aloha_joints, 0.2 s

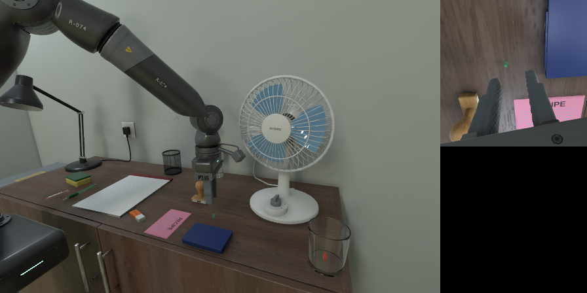R joints -46 35 2 98 -2 47 39, 452 438 77, 1 0 -100, 18 -98 1, 30. Camera 723 -80 383, -40 88 -27, 91 40 -4
[-0.805, 0.609, 0.035, 1.706, -0.040, 0.823, 0.678, 0.27]

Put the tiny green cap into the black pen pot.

[-0.821, 0.615, 0.037, 1.712, -0.039, 0.811, 0.695, 0.27]
